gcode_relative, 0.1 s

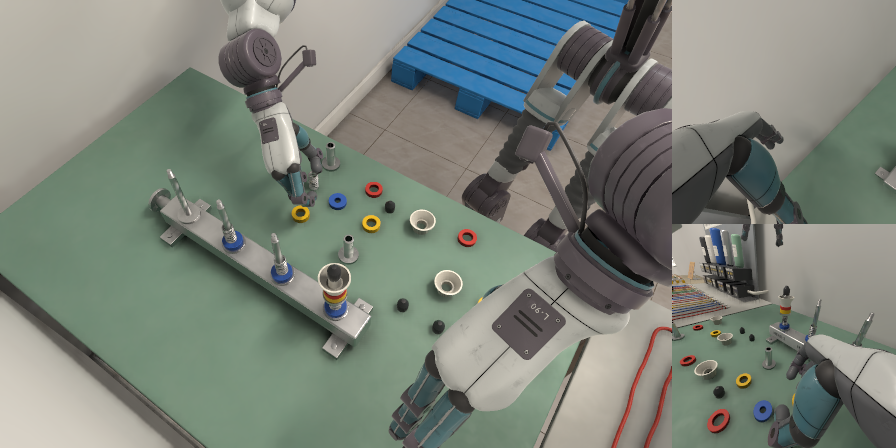R 570 -198 66, -32 34 -89, 73 68 0, 28, tips 24 24 133, 24 92 135, 9 54 92. L 729 242 323, 0 0 -100, -100 0 0, 119, tips 21 13 152, 30 -130 154, 6 -130 154. Base. Camera 900 271 794, -35 -43 -83, -77 64 -2

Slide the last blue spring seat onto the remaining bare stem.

T1 G91 G1 X-5.0 Y1.9 Z-4.8 A0.0 B-0.1 C0.3 S28.4
